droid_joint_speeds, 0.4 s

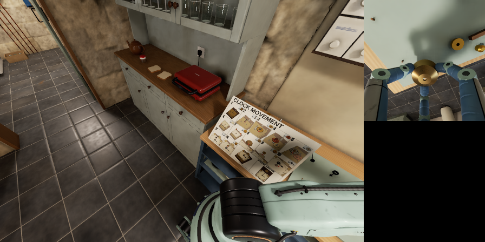R joints 137 63 72 7 52 4, -485 -426 858, 0 0 -100, -83 -56 -1, 47, tips 0 -30 146, 28 16 146, -28 16 146. Torso joints 281. Base. Camera 32 160 1529, 51 -42 -75, -64 -77 0

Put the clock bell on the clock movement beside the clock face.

[-0.02, -0.07, 0.10, 0.03, -0.08, -0.06, 0.77, 0.000, 0.000, 0.000, 0.000, 0.000, 0.000, 0.000, 0.000, 0.000, 0.000, 0.000, 0.000, 0.000]
